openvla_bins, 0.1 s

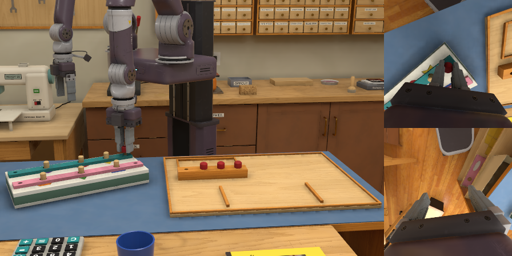R -461 -120 1663, 0 96 27, 60 22 -77, 94. L -201 59 1368, 0 96 27, 93 10 -36, 20. Base. Camera 501, 0 -96 -27

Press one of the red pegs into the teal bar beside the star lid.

128 128 128 128 128 128 255 128 132 129 128 128 128 0 128 128 128
